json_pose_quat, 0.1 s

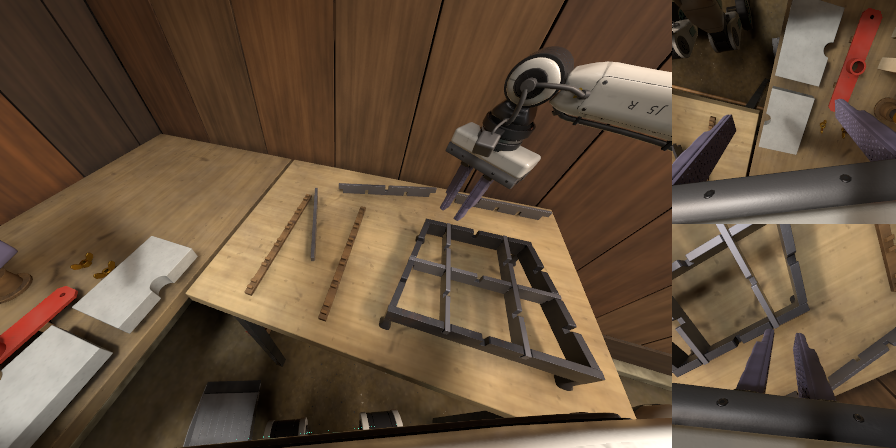R 495 -289 107, 6 4 -100, 84 53 7, 26. L 300 390 278, 0 0 -100, 0 100 0, 128. Base. Head -4 48. Camera 149 -5 464, 67 -5 -74, -7 -100 0
{"right": {"position": [0.495, -0.289, 0.107], "rotation": [0.015, 0.483, 0.875, 0.030], "gripper": 0.026}, "left": {"position": [0.300, 0.390, 0.278], "rotation": [0.001, -0.001, 1.000, 0.000], "gripper": 0.128}, "base": [0.000, 0.000, 0.000], "head": [-0.069, 0.839]}

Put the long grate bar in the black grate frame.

{"right": {"position": [0.553, -0.265, 0.107], "rotation": [0.035, 0.582, 0.811, 0.045]}, "left": {"position": [0.300, 0.390, 0.277], "rotation": [0.000, -0.001, 1.000, 0.000]}}
